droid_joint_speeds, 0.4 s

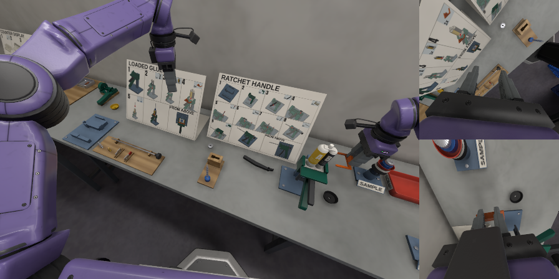R joints 136 76 43 96 67 104 -95, 482 -462 138, 1 0 -100, -98 21 -1, 23. L joints 126 17 57 52 88 120 -91, 614 181 312, -1 0 -100, -97 -23 1, 46. Torso joints 655. Base. Camera 127 7 607, 65 6 -76, 9 -100 0

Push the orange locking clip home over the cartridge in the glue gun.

[0.53, 0.78, 0.20, 0.93, -1.00, 1.34, 1.12, 1.00, 0.00, 0.00, 0.00, 0.00, 0.00, 0.00, 0.00, 0.51, 0.000, 0.000, 0.000, 0.000]
